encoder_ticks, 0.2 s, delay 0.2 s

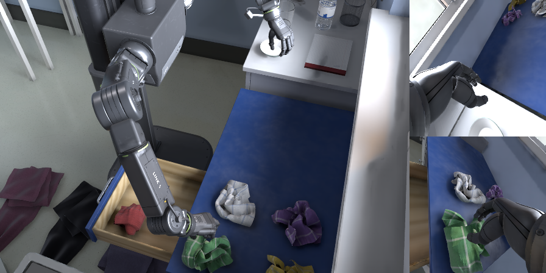R joints -35 129 -32 86 31 48 55, 405 -517 178, 0 0 -100, 71 71 0, 36, tips 12 15 104, 20 64 105, 6 64 105, -8 34 55, -18 33 50. L joints 130 61 -125 129 81 -49 42, 456 169 308, 0 0 -100, -87 50 0, 31, tips 12 -17 104, 17 -61 106, 3 -61 105, -10 -62 102, -23 -64 92. Torso joints 565. Base. Camera 606 -992 1217, -23 60 -77, 95 32 -3
1650,3517,1681,3027,2405,2595,2678,36,12,15,104,20,64,105,6,64,105,-8,34,55,-18,33,50,3525,2743,628,3514,2971,1489,2522,31,12,-17,104,17,-61,106,3,-61,105,-10,-62,102,-23,-64,92,565,0,0,2048

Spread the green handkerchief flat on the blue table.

1630,3502,1699,3021,2404,2584,2671,36,12,15,104,20,64,105,6,64,105,-8,34,56,-18,33,50,3525,2742,628,3513,2972,1489,2522,32,13,-17,104,17,-62,106,3,-62,105,-10,-61,102,-23,-64,92,564,0,0,2048
